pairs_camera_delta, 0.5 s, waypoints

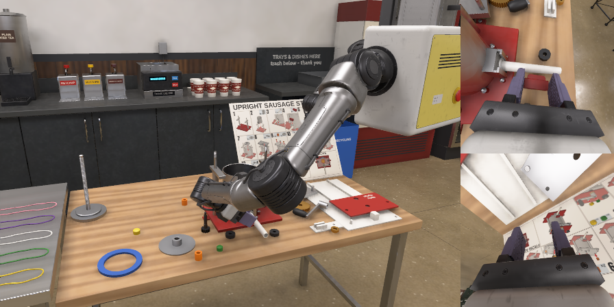R 333 -33 1463, -2 94 33, -100 -3 3, 48. L 55 201 1124, 75 51 43, 28 35 -89, 43. Base. Camera 631, 1 -95 -33

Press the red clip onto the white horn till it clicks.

R: position x=+0 y=+0 z=+0 | L: position x=+30 y=-40 z=-18 rotation rx=+23.4 ry=+2.5 rz=+26.5 grip=-11 | base forward=+0 left=+0 turn_left=+0.0
